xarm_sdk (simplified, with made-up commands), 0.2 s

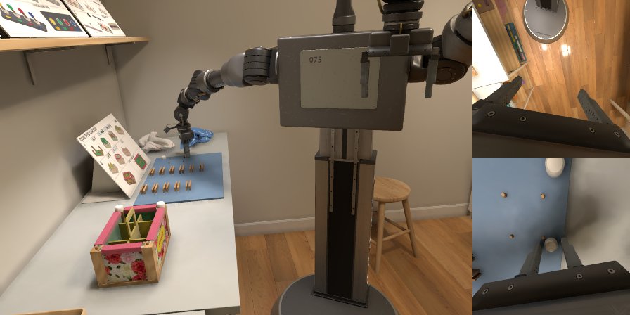R -223 -790 27, 0 0 -100, -74 -67 0, 40. L 356 150 439, 0 0 -100, 0 100 0, 110. Base. Camera 1134 149 576, -84 -41 -34, -41 91 -8
right.set_servo_cartesian([-222.9, -789.8, 26.9, -180.0, 0.1, -47.6])
right.set_gripper_position(308)
left.set_servo_cartesian([355.8, 149.9, 439.2, -180.0, 0.0, -179.9])
left.set_gripper_position(850)
base.move(0.0, 0.0, 0.0)

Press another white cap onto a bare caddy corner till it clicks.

right.set_servo_cartesian([-222.8, -789.5, 26.7, -180.0, 0.1, -47.6])
right.set_gripper_position(0)
left.set_servo_cartesian([356.2, 150.3, 439.0, -180.0, 0.0, -179.9])
